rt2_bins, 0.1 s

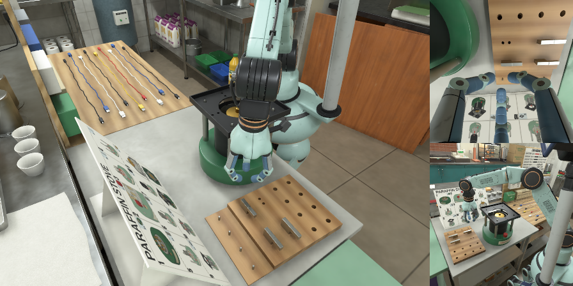R 418 365 145, -1 -3 -100, 59 80 -3, 25, tips 0 -21 146, 18 10 147, -18 10 147. Base. Camera 740 706 627, -43 -64 -64, -83 56 0

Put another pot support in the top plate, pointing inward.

0 129 129 115 130 128 159 209 128 128 128 128 128 128 128 128 128 128 128 128
